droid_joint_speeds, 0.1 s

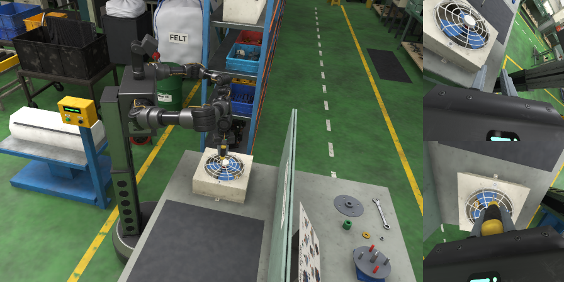R joints 115 39 -118 114 -72 13 68, 486 -287 306, 0 0 -100, -100 -7 0, 29. L joints 76 34 -78 86 -67 40 -119, 493 101 280, -39 -75 -54, -89 15 43, 30. Torso joints 911. Base. Camera 227 -1582 1363, 12 79 -60, 99 -12 4

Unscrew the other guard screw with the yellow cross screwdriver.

[-0.11, 0.15, -0.05, 0.06, 0.05, -0.17, 1.18, 1.00, -0.01, 0.01, 0.00, 0.01, 0.00, 0.00, -0.01, 0.73, 0.004, 0.000, 0.000, 0.00]
